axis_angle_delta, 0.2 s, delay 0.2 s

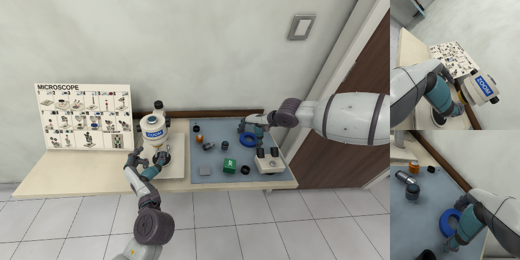R 791 -301 768, 0 0 -100, 92 40 0, 106, tips 21 -5 154, 34 122 155, 9 122 155. L 635 140 868, 95 -30 -5, -30 -95 -1, 44, tips 22 -13 153, 21 -102 155, 9 -54 92. Base. Head -3 43. Camera 233 -4 1349, 73 -4 -68, -5 -100 0

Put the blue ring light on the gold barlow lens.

right position: 0.0 0.0 -0.2; gripper: 10.1; thumb: 0.0 0.3 0.0; index: 0.0 -0.3 0.0; middle: 0.0 -0.4 0.0
left position: 0.0 0.0 0.0; gripper: 4.4; thumb: -0.1 0.0 0.0; index: 0.0 0.0 0.0; middle: 0.0 0.0 0.0
base: 0.0 0.0 0.0
